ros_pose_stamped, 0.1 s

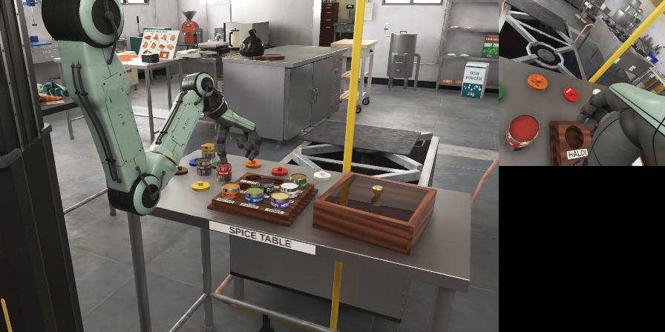R 382 363 107, 1 0 -100, 91 42 1, 67, tips 19 13 149, 31 99 150, 8 99 150, -14 49 78. Base. Camera 331 -898 558, 7 93 -36, 100 -7 0
pose: {position: {x: 0.3821, y: 0.3628, z: 0.1066}, orientation: {x: 0.539, y: 0.842, z: 0.000, w: 0.005}}
gripper: {position: 0.0674}
thumb: {thumb_x: 0.0192, thumb_y: 0.0127, thumb_z: 0.1488}
index: {index_x: 0.0312, index_y: 0.0992, index_z: 0.1497}
middle: {middle_x: 0.0083, middle_y: 0.0993, middle_z: 0.1501}
ring: {ring_x: -0.0135, ring_y: 0.0485, ring_z: 0.0777}
base: {forward: 0.0000, left: 0.0000, turn_left: 0.000}

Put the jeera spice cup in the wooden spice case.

pose: {position: {x: 0.3481, y: 0.4021, z: 0.1071}, orientation: {x: 0.538, y: 0.843, z: 0.000, w: 0.001}}
gripper: {position: 0.0675}
thumb: {thumb_x: 0.0193, thumb_y: 0.0123, thumb_z: 0.1488}
index: {index_x: 0.0312, index_y: 0.0996, index_z: 0.1497}
middle: {middle_x: 0.0083, middle_y: 0.0996, middle_z: 0.1502}
ring: {ring_x: -0.0135, ring_y: 0.0485, ring_z: 0.0789}
base: {forward: 0.0002, left: 0.0000, turn_left: 0.000}
